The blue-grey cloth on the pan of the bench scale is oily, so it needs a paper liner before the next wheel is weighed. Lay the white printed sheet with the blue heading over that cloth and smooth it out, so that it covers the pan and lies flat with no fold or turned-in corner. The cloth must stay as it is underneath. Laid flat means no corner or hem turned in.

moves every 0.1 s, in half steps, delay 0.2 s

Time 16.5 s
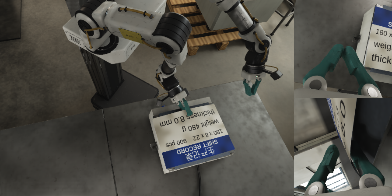C565 R554692319551530419484595526015e521599344 L613669334516579441403500475000e544591400

R474496545500488500500
R469492549500484500494 L494500500
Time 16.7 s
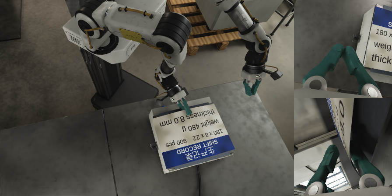C565 R554692321552531420484595526015e521599344 L613669334516579441403500475000e544591400

R474484532501478502500e494484500 L477508487
R489474503505474504485 L455518470
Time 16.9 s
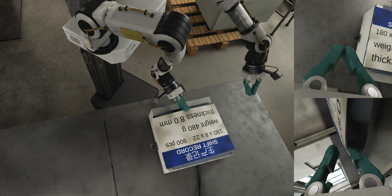C565 R551691326556531423482595525015e522599345 L613669334516579441403500474000e544591400

R518478461513482512500 L436526456
R540488435523492521500 L426532449
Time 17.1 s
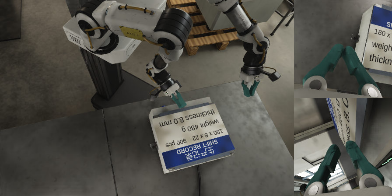C565 R549690328560532427480595524010e522598346 L611670333516579440403500475000e544591400

R542496435526498526500 L424534448
R531498451527500527500 L426534449
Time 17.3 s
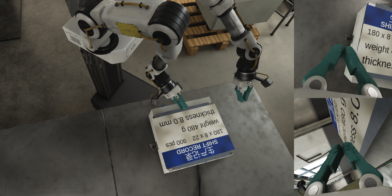C565 R551688323564539434473592528000e518592344 L603674327516579441403500475000e541592398

R522500461529500528500 L429538452
R520502462529500528500 L433542457
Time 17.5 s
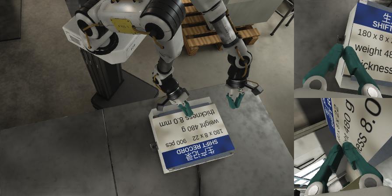C565 R556688317560551438464586536000e514585343 L595678321516579441403500474000e537593395

R519508464527500527500 L445548467
R518514466524500524500 L461548478500502500500
